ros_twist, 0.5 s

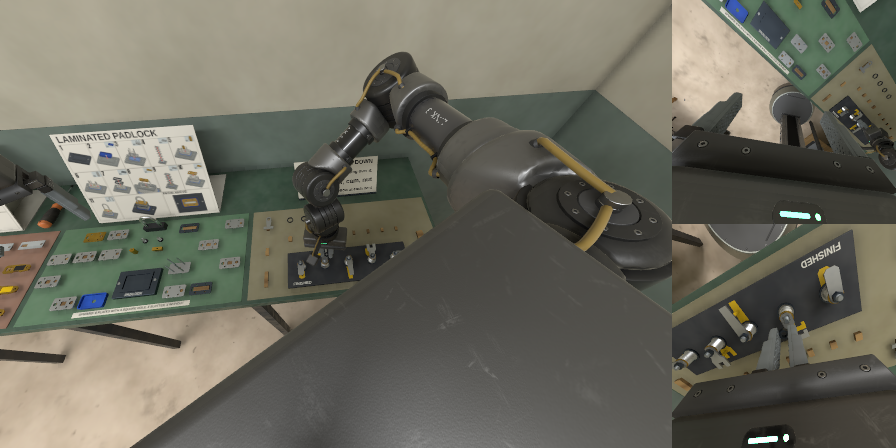R 382 -204 77, 0 0 -100, 66 75 0, 12. L 550 229 406, 0 0 -100, 0 -100 0, 110. Head -36 58. Camera 107 -40 745, 43 -31 -85, -58 -81 0

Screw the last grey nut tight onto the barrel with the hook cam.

right_twist: {linear: {x: -0.005, y: 0.018, z: -0.011}, angular: {x: 0.00, y: 0.00, z: 0.19}}
right_gripper: {position: 0.000}
left_twist: {linear: {x: 0.000, y: 0.000, z: 0.000}, angular: {x: 0.00, y: 0.00, z: 0.00}}
left_gripper: {position: 0.110}
head: {pan: 0.00, tilt: 0.00}
